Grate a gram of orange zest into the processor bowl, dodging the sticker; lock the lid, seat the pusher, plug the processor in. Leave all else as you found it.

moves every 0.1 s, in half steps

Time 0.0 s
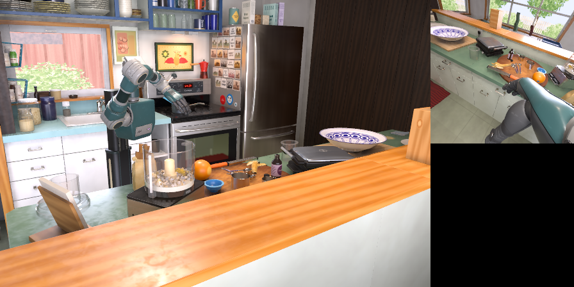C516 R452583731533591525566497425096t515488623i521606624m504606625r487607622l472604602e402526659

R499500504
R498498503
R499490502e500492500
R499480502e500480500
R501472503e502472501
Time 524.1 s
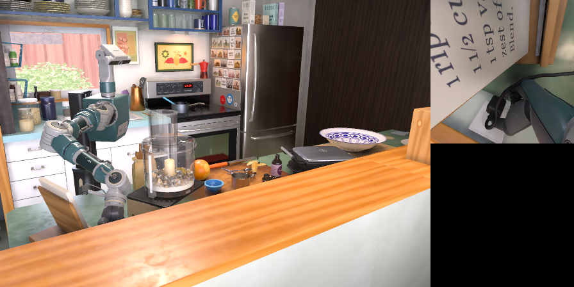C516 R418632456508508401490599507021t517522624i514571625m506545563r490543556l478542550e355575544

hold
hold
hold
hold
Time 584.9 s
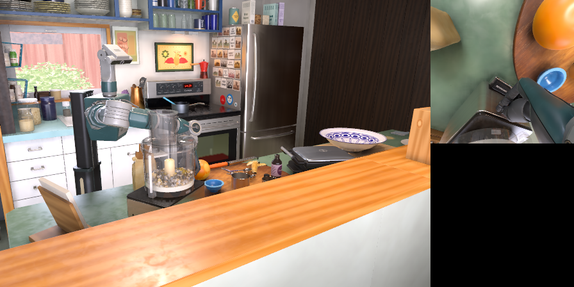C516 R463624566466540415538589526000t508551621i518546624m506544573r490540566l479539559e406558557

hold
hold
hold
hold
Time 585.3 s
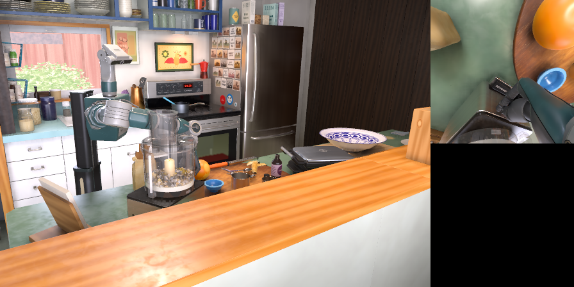C516 R463624566466540415538589526000t508551621i518546624m506544573r490540566l479539559e406558557

hold
hold
R488506468
R493506478
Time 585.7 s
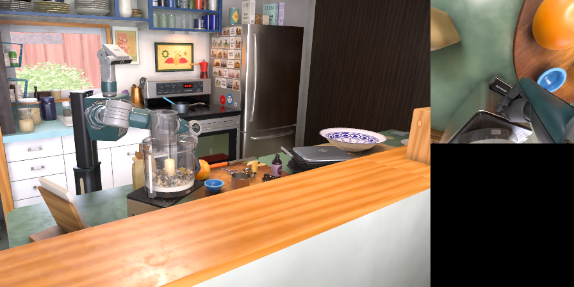C516 R463624566465539415538589525000t508551621i518546624m506544573r490540566l479539559e406558557

R495506489
R497504498
R497504508
R500502514
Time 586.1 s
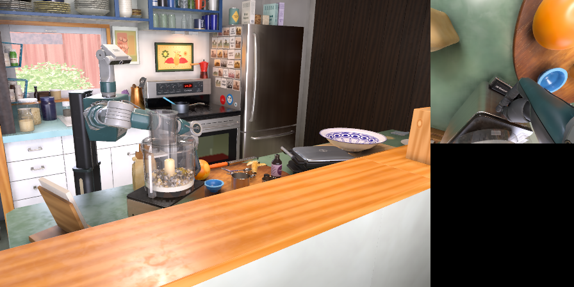C516 R463624566464538415538589524000t507550621i518545623m506544573r490540566l479539559e408558558

R498502513
hold
hold
hold
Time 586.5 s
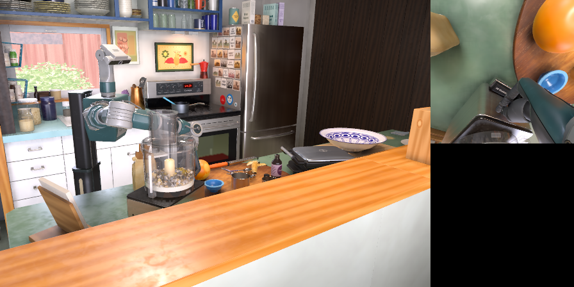C516 R463625568464538415538589523000t507549622i518544623m506544574r490540566l479539559e410558559

hold
R499498502
hold
R501498503
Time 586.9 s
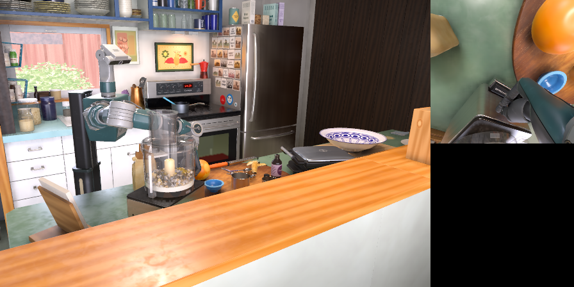C516 R463625568464538415538590524000t507549622i518544623m506544574r490540566l479539559e410558560

hold
hold
hold
hold
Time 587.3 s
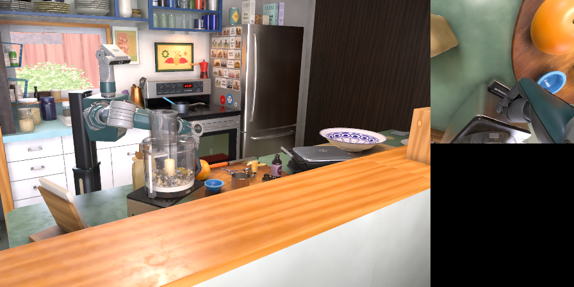C516 R464625568464538415538589524000t507549622i518544623m506544574r490540566l479539559e410558560

hold
hold
hold
hold
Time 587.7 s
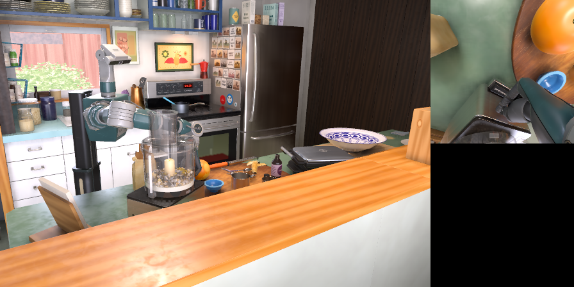C516 R464625568464538415538589524000t507549622i518544623m506544574r490540566l479539559e410558560

hold
hold
hold
hold
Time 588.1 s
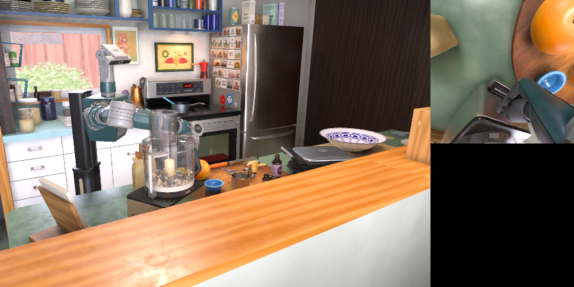C516 R464625568464538415538589524000t507549622i518544623m506544574r490540566l479539559e410558560

hold
hold
hold
hold
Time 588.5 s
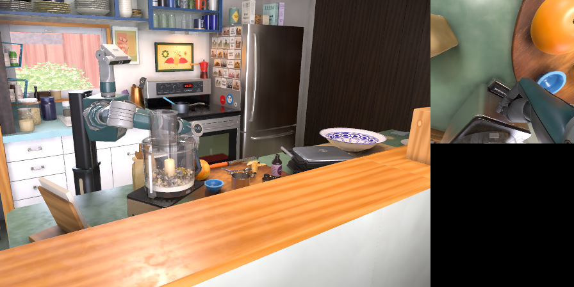C516 R464625568464538415538589524000t507549622i518544623m506544574r490540566l479539559e410558560

hold
hold
hold
hold
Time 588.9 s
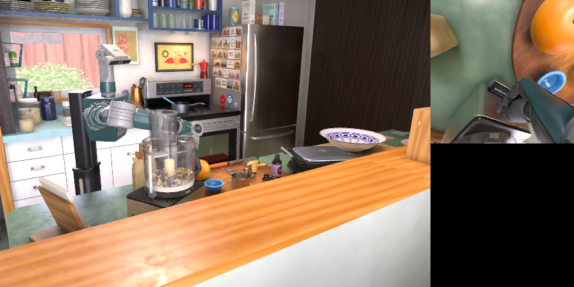C516 R464625568464538415538589524000t507549622i518544623m506544574r490540566l479539559e410558560

hold
hold
hold
hold
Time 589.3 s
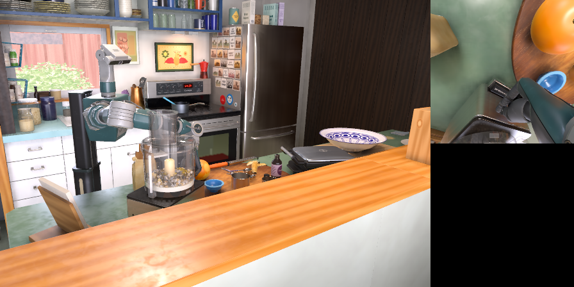C516 R464625568464538415538589524000t507549622i518544623m506544574r490540566l479539559e410558560

hold
hold
hold
hold
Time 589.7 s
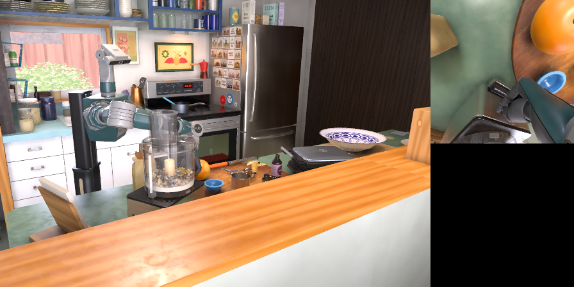C516 R464625568464538415538589524000t507549622i518544623m506544574r490540566l479539559e410558560

hold
hold
hold
hold
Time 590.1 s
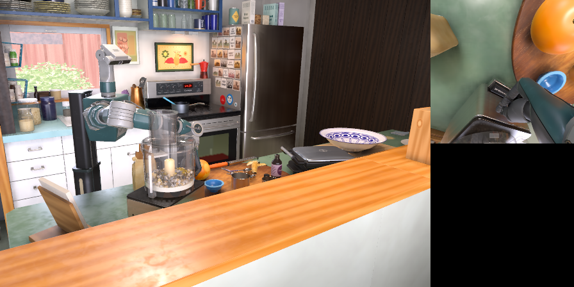C516 R464625568464538415538589524000t507549622i518544623m506544574r490540566l479539559e410558560

hold
hold
hold
hold
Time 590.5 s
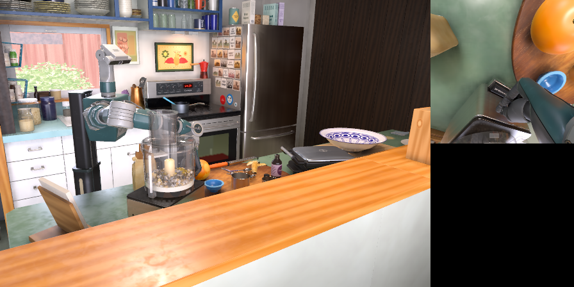C516 R464625568464538415538589524000t507549622i518544623m506544574r490540566l479539559e410558560

hold
hold
hold
hold
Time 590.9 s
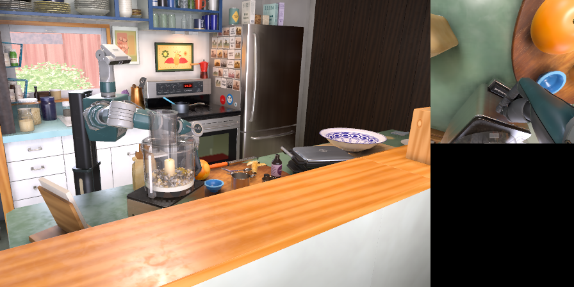C516 R464625568464538415538589524000t507549622i518544623m506544574r490540566l479539559e410558560

hold
hold
hold
hold
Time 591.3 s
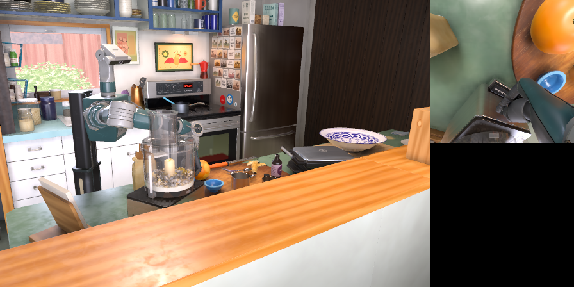C516 R464625568464538415538589524000t507549622i518544623m506544574r490540566l479539559e410558560

hold
hold
hold
hold
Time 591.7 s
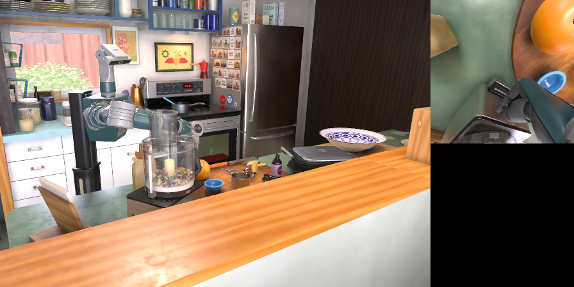C516 R464625568464538415538589524000t507549622i518544623m506544574r490540566l479539559e410558560

hold
hold
hold
hold
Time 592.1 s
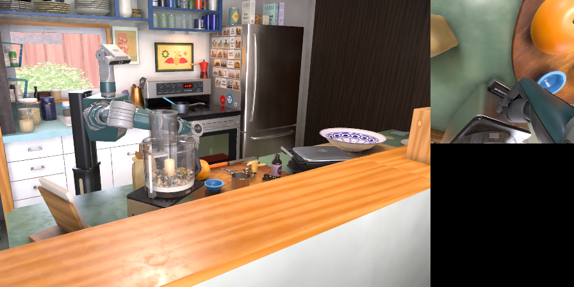C516 R464625568464538415538589524000t507549622i518544623m506544574r490540566l479539559e410558560

hold
hold
hold
hold
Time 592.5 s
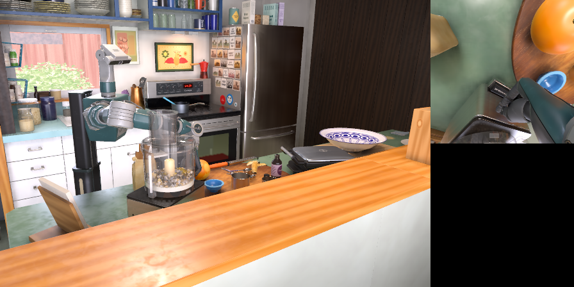C516 R464625568464538415538589524000t507549622i518544623m506544574r490540566l479539559e410558560

hold
hold
hold
hold
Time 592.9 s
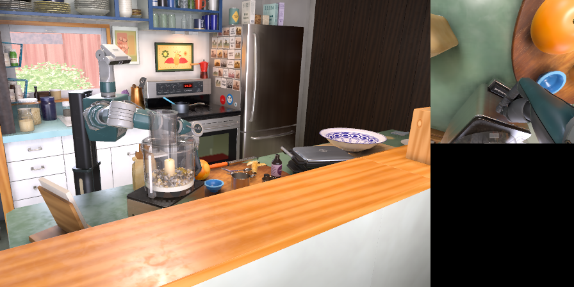C516 R464625568464538415538589524000t507549622i518544623m506544574r490540566l479539559e410558560

hold
hold
hold
hold
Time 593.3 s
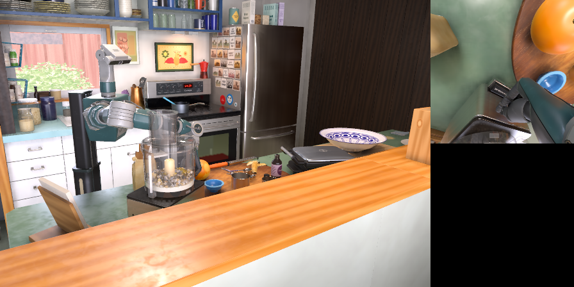C516 R464625568464538415538589524000t507549622i518544623m506544574r490540566l479539559e410558560

hold
hold
hold
hold
